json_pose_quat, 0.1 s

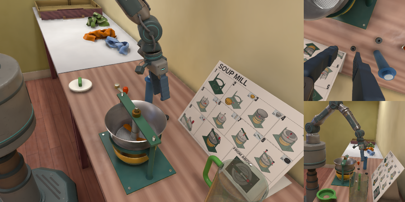R 473 -466 928, 13 -16 -98, 40 91 -10, 45. Camera -125 -854 1413, 66 45 -60, 61 -79 8
{"arm": {"position": [0.473, -0.466, 0.928], "rotation": [0.078, 0.202, 0.974, -0.066], "gripper": 0.045}}

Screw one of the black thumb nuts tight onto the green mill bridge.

{"arm": {"position": [0.501, -0.479, 0.888], "rotation": [0.048, 0.359, 0.932, -0.027]}}
